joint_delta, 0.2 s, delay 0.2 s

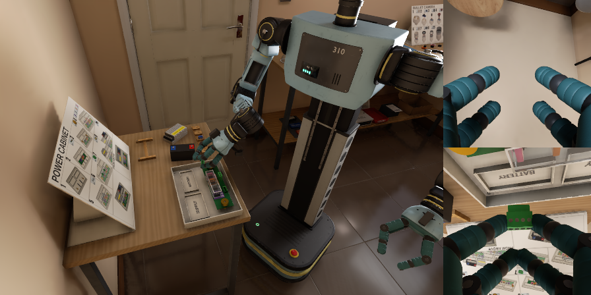R joints 12 16 -41 112 -27 -98 -17, 491 -182 109, 60 -44 -67, 62 79 3, 15, tips 19 -13 129, 19 18 131, -19 5 130, -19 -4 131. L joints 102 117 -128 127 56 -23 -75, 423 412 151, 76 -13 -64, 17 99 0, 30, tips 19 23 131, 19 -23 131, -19 -24 131, -19 23 131. Torso joints 768. Base. Camera 935 346 733, -56 -53 -64, -70 71 2

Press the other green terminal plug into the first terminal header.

R513447389444481560509485t500527484i500457470m500462467r500539466 L500500501501501499500499t500500500i500500500m500500500r500500500 B500500500
